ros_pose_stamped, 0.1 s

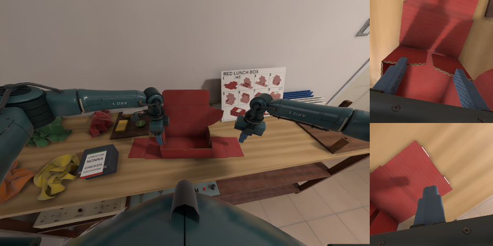R 481 -274 871, -2 4 -100, -39 -92 -3, 0. L 491 112 891, 1 -1 -100, 100 2 1, 72. Base. Head 0 44. Camera 108 0 1340, 72 0 -69, 0 -100 0
right_pose: {position: {x: 0.4813, y: -0.2737, z: 0.8710}, orientation: {x: -0.980, y: 0.198, z: 0.014, w: 0.016}}
right_gripper: {position: 0.0000}
left_pose: {position: {x: 0.4905, y: 0.1123, z: 0.8912}, orientation: {x: 0.698, y: 0.716, z: 0.000, w: 0.004}}
left_gripper: {position: 0.0723}
base: {forward: 0.0000, left: 0.0000, turn_left: 0.000}
head: {pan: -0.001, tilt: 0.766}

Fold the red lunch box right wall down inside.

right_pose: {position: {x: 0.4924, y: -0.3038, z: 0.8293}, orientation: {x: -0.999, y: 0.042, z: 0.004, w: 0.006}}
left_pose: {position: {x: 0.4903, y: 0.1130, z: 0.8757}, orientation: {x: 0.701, y: 0.713, z: -0.010, w: -0.008}}
left_gripper: {position: 0.0730}
base: {forward: 0.0002, left: 0.0000, turn_left: 0.000}
